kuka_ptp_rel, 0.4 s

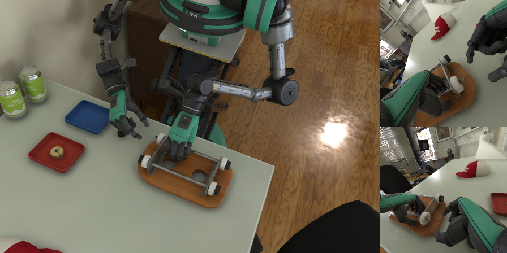R joints 8 30 -25 119 45 -46 41, 438 -13 63, -6 75 -66, 99 10 3, 27, tips 15 17 125, 15 75 125, 7 44 74, -10 40 66, -21 39 60. L joints 16 27 -35 125 3 -85 43, 440 102 33, 1 -2 -100, -100 0 -1, 23, tips 15 -28 124, 21 -66 126, 4 -66 126, -12 -66 122, -28 -68 109. Torso joints 222. Camera 1058 320 837, -66 -19 -73, -38 92 10

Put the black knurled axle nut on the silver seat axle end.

R: PTP_REL {A1 7.53, A2 4.81, A3 -5.53, A4 4.07, A5 -8.47, A6 -10.34, A7 -6.93}
R: GRIP(24.3)
R: SET_thumb({thumb_x 0.0, thumb_y 2.0, thumb_z 0.0})
R: SET_index({index_x -0.2, index_y -1.1, index_z 0.0})
R: SET_middle({middle_x 0.0, middle_y 0.0, middle_z 1.2})
R: SET_ring({ring_x -1.0, ring_y 0.0, ring_z -0.2})
R: SET_little({little_x -0.5, little_y 0.1, little_z 1.1})
L: GRIP(31.5)
L: SET_index({index_x 0.0, index_y 0.5, index_z -1.2})
